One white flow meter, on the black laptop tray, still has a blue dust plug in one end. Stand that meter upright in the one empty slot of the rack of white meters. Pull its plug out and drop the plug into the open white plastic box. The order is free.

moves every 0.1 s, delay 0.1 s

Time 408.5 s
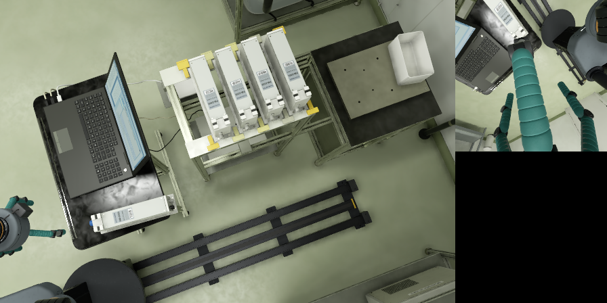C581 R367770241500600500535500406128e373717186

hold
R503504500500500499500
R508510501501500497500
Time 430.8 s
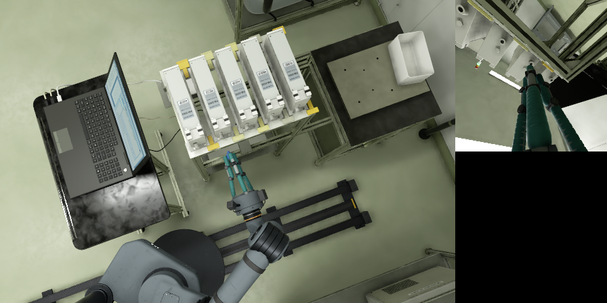C581 R507829302465499594489599497020e537771234

B544464500
B547462501
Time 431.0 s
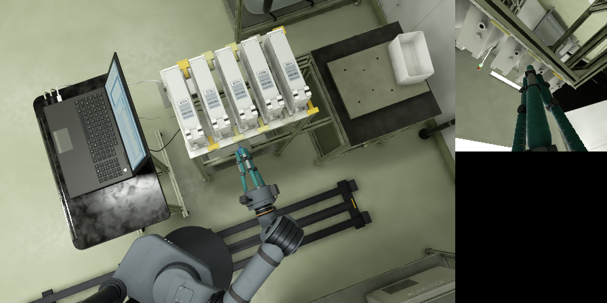C581 R518829306465499594489599497020e548771238

B549460501
B550459501
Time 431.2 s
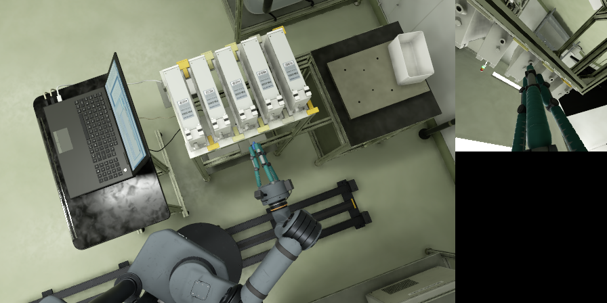C581 R528829310465499594489599497020e555771241

B552457501
B554455501
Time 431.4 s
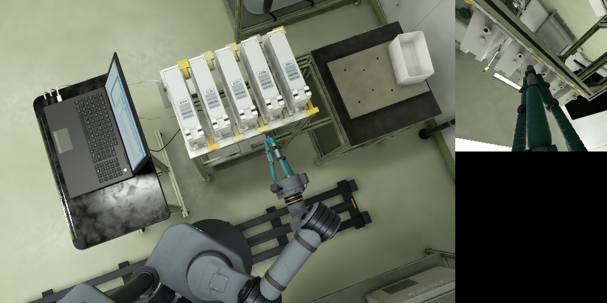C581 R545829316464499593489599497020e575771249

B555455501
B555455501
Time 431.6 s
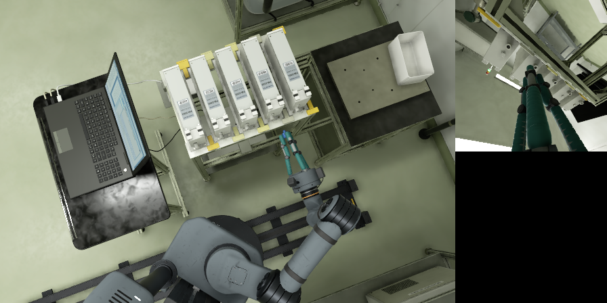C581 R556829320464499593489599497020e583771251

B556453501
B556453501
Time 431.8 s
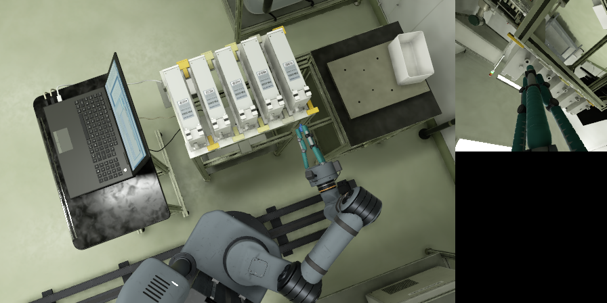C581 R574829327464499593489599496020e605771260

B556453500
B555454500
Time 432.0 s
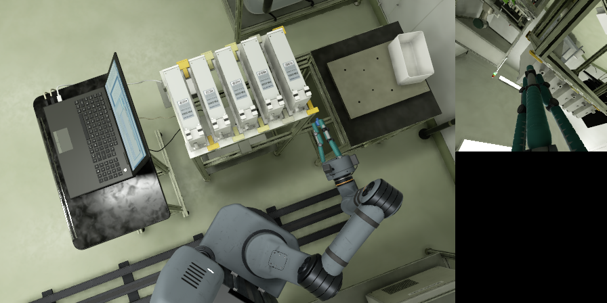C581 R585829331464499593489599496020e613771263

B555455501
B554456501
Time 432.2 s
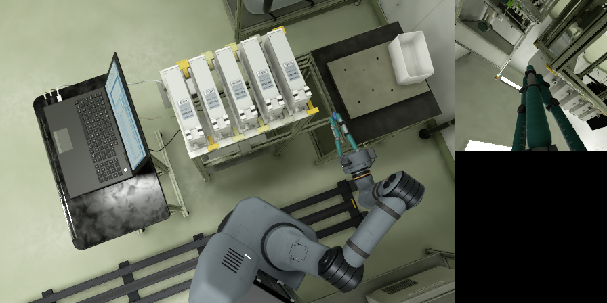C581 R601829337464499593489599496020e628771268

B552456501
B550458501
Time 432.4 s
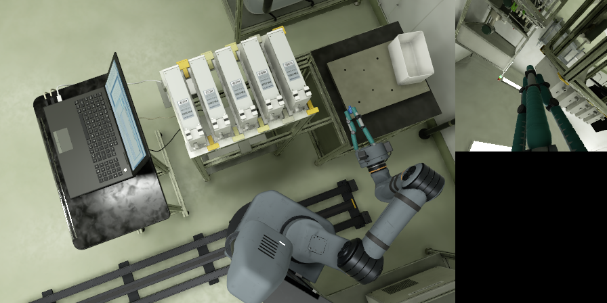C581 R615829343464499593489599496020e642771274

B548460501
B546461501
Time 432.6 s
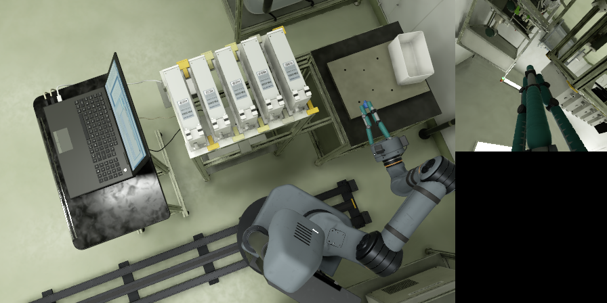C581 R632829349464499593489599496020e662771281

B544463501
B541466500
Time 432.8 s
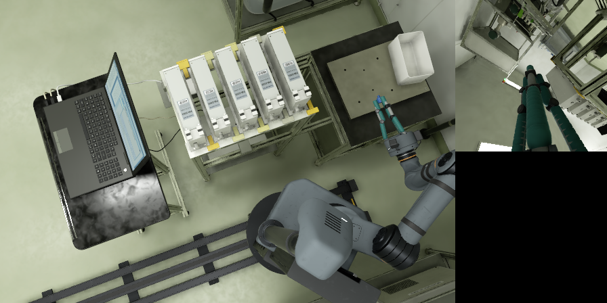C581 R641829352463499593489599496020e669771284

B538469500
B534471501
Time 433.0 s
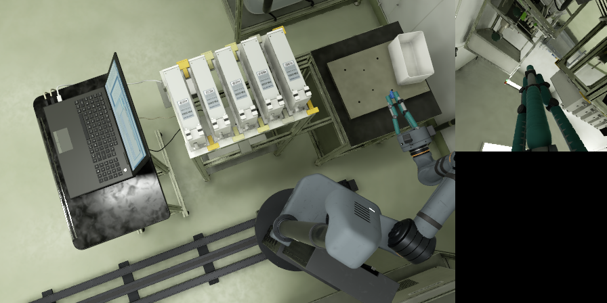C581 R652829357463499593489599496020e680771288

B531474501
B528477500
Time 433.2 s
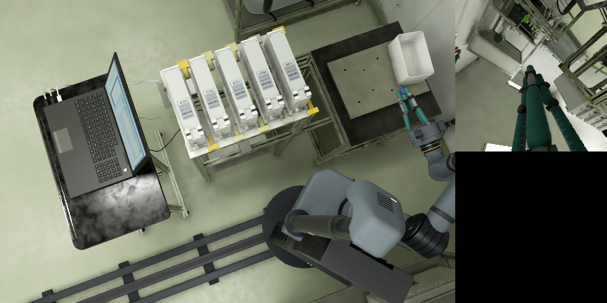C581 R664829361463499593489599496020e693771293

B523479500
B520483500
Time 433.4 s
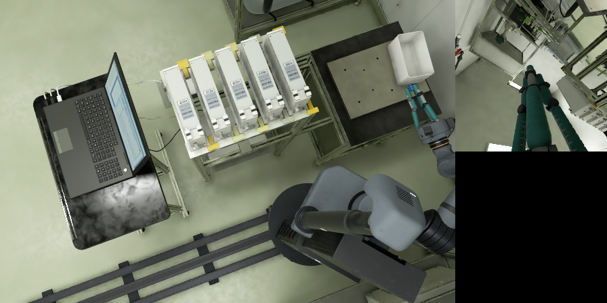C581 R669829363463499593489599496020e697771295

B516487500
B512490500
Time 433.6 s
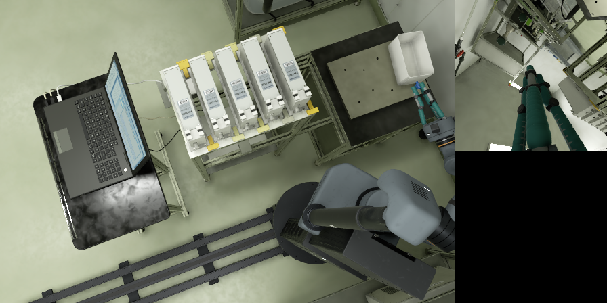C581 R676829365463499593489599496020e705771297

B508494501
B504497500
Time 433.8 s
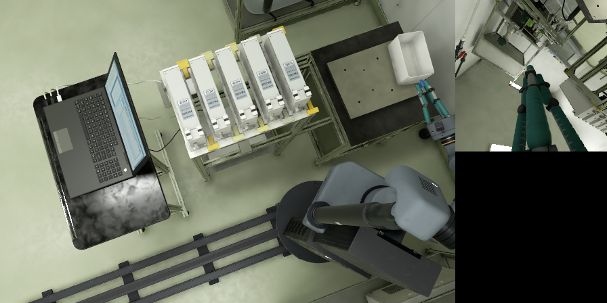C581 R678829367463499593489599496020e706771298

hold
hold
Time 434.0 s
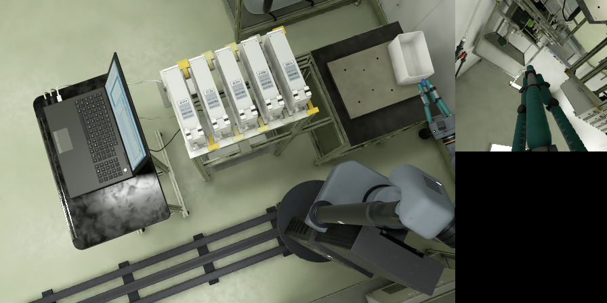C581 R680829367463499593489599496020e707771299

hold
hold
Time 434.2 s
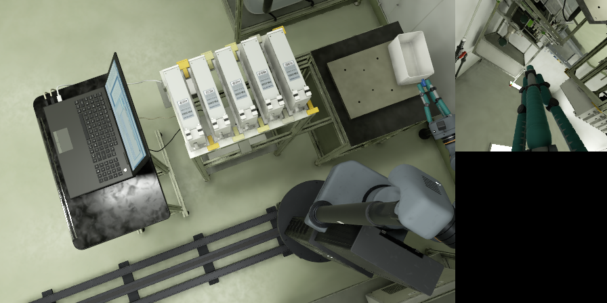C581 R679829367463499593489599496020e707771299

R503504505496501499500
R505509511492501497500
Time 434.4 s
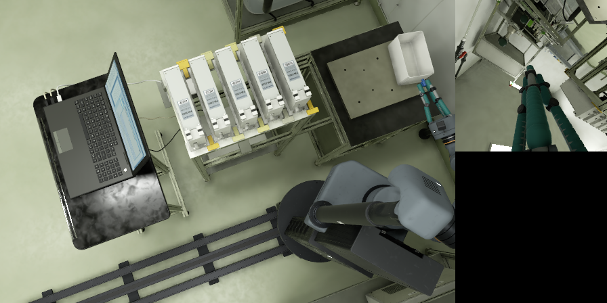C581 R680829367464500593489599496020e707770299

R507513517487502495500
R509517522483503493500
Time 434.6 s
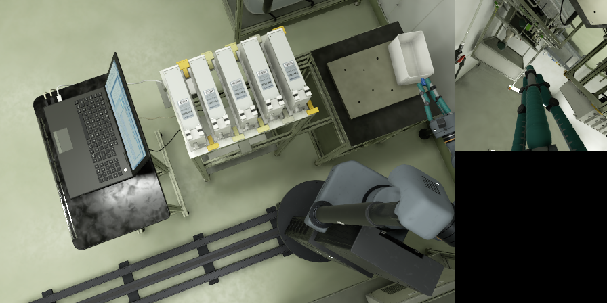C581 R680831369464505593491599491020e707768300

R511520526480504491500
R513522528477504491500
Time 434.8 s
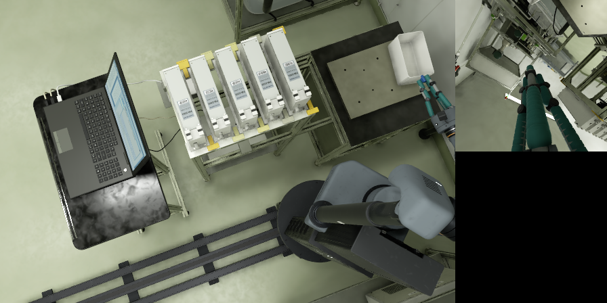C581 R683836376467522592497597476020e705759306

R514523529476505491500
R515523529476505490500
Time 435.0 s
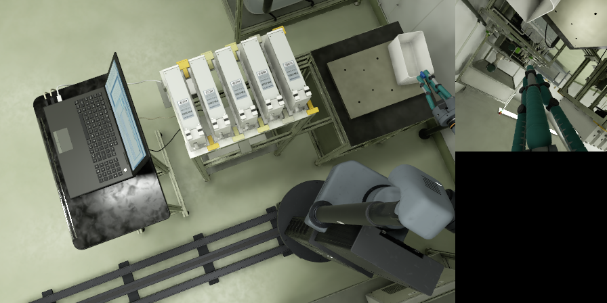C581 R685839380470535589501593464019e704755308

R515523529476505490500
R514522528476506490500
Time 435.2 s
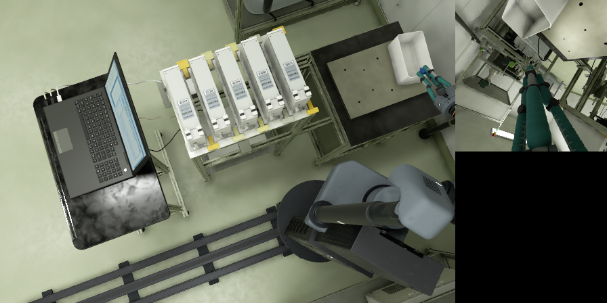C581 R688845387475552582506585448019e699749313

R514522528476505490500
R514521527477505490500
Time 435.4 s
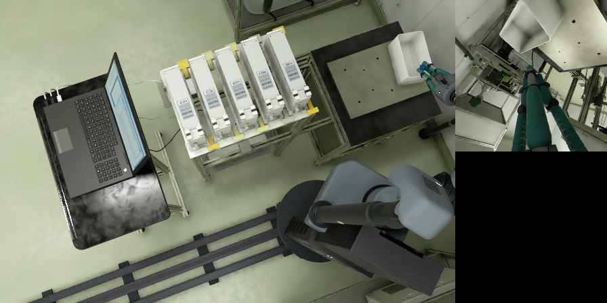C581 R692851394483570569509571430019e692746323

R513518523483505491500
R510515519489503493500
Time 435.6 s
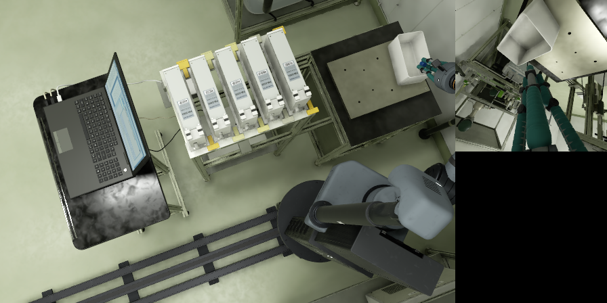C581 R695856400490582557511558419019e688746331

R507513515491502495500
R506513514491502495500
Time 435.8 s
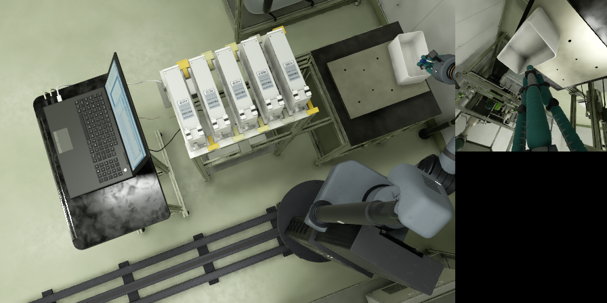C581 R696859403494586551512551415019e685748336

R506517515491502495500
R506526519491502495500
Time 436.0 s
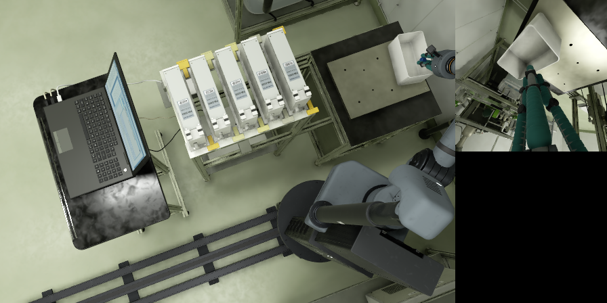C581 R697861406496589546512546412019e683749339

R507534520491502495500
R506536518493501496500
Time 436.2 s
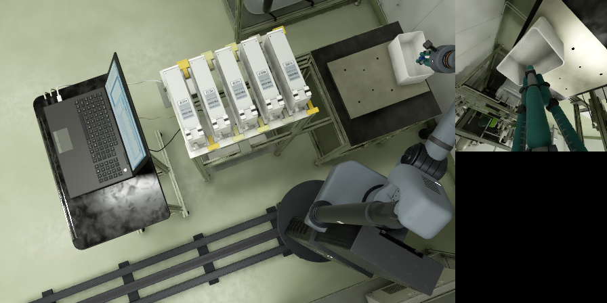C581 R699869411500592538512538408019e679760349

R504533514
R502527509499500499500
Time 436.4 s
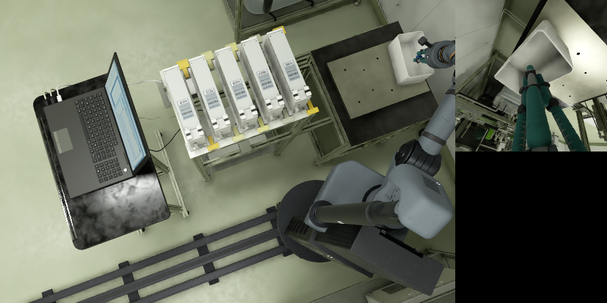C581 R700875414502594534513534407019e678764351

R501520506
R500511503
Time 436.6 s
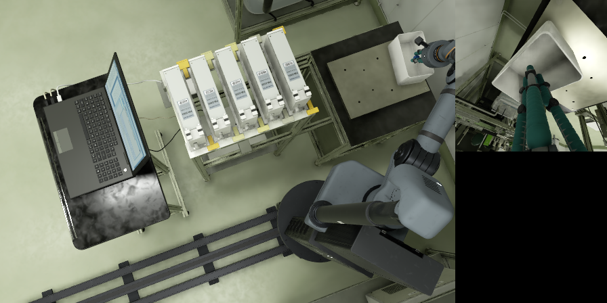C581 R701881416503594533513533406019e678771353

hold
hold
